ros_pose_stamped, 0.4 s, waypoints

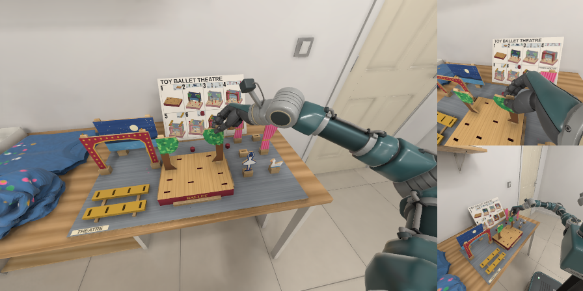R 551 -151 212, 19 66 -73, 98 -16 10, 1, tips 15 39 125, 24 55 125, 6 55 126, -10 43 56, -22 42 51. Base. Head -17 40. Camera 134 -29 501, 74 -22 -64, -29 -96 0
pose: {position: {x: 0.5515, y: -0.1508, z: 0.2121}, orientation: {x: -0.697, y: -0.615, z: -0.311, w: 0.199}}
gripper: {position: 0.0011}
thumb: {thumb_x: 0.0154, thumb_y: 0.0391, thumb_z: 0.1248}
index: {index_x: 0.0240, index_y: 0.0555, index_z: 0.1253}
middle: {middle_x: 0.0064, middle_y: 0.0550, middle_z: 0.1257}
ring: {ring_x: -0.0099, ring_y: 0.0430, ring_z: 0.0558}
little: {little_x: -0.0221, little_y: 0.0420, little_z: 0.0508}
base: {forward: 0.0000, left: 0.0000, turn_left: 0.000}
head: {pan: -0.296, tilt: 0.692}

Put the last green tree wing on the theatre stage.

pose: {position: {x: 0.5519, y: -0.1505, z: 0.2026}, orientation: {x: -0.697, y: -0.615, z: -0.311, w: 0.199}}
gripper: {position: 0.0000}
thumb: {thumb_x: 0.0162, thumb_y: 0.0527, thumb_z: 0.1202}
index: {index_x: 0.0228, index_y: 0.0503, index_z: 0.1236}
middle: {middle_x: 0.0057, middle_y: 0.0488, middle_z: 0.1229}
ring: {ring_x: -0.0100, ring_y: 0.0432, ring_z: 0.0557}
little: {little_x: -0.0215, little_y: 0.0416, little_z: 0.0508}
base: {forward: 0.0000, left: -0.0001, turn_left: 0.000}
head: {pan: -0.294, tilt: 0.692}
